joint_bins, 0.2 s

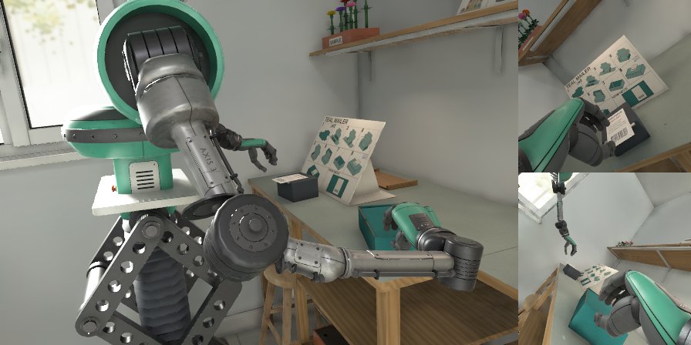R joints 9 37 -8 73 128 -78 -103, 438 -221 96, 22 74 -63, 17 61 77, 20, tips 15 29 124, 21 64 125, 4 65 125, -13 65 122, -27 67 110. L joints 24 104 -68 127 -33 -35 128, 402 407 140, 42 4 -91, -90 -8 -42, 26, tips 15 -27 124, 21 -69 126, 4 -68 125, -12 -69 122, -28 -71 109. Torso joints 323. Base. Camera -34 -827 422, 30 93 -23, 94 -33 -9

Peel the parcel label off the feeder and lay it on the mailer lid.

128 128 128 128 128 128 128 53 128 128 128 128 128 128 128 128 128 128 128 128 128 128 128 128 129 128 127 126 129 130 74 128 128 128 128 128 128 128 128 128 128 128 128 128 128 128 128 128 128 128
